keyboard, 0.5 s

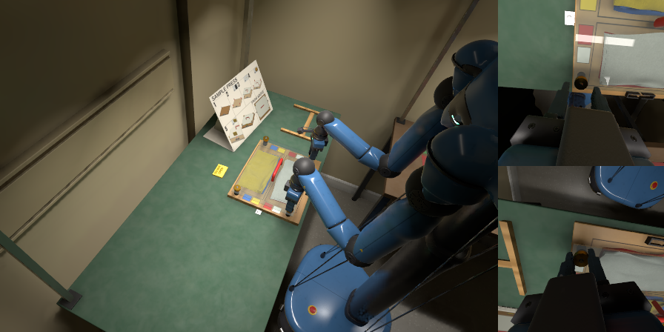R 401 1023 982, 0 100 1, -6 1 -100, 27. L 265 989 666, 1 100 -1, 49 0 87, 43. Base. Camera 1069, 7 75 65, 100 -9 0

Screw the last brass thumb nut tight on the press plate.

R> f1 s1 e4 z15
